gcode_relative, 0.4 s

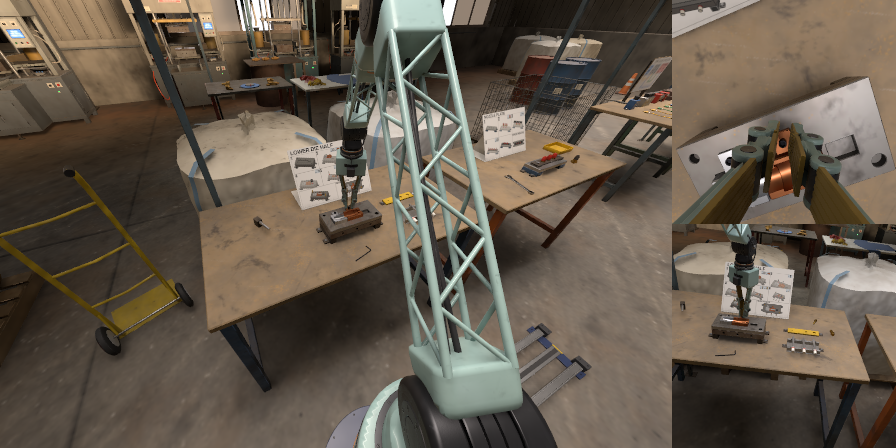R 827 -258 117, 0 0 -100, -48 -88 0, 14. Base. Camera 56 174 775, 67 -32 -67, -43 -90 0

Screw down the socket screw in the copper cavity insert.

G91 G1 X0.7 Y6.9 Z-0.2 A0.0 B0.0 C34.9 S13.6
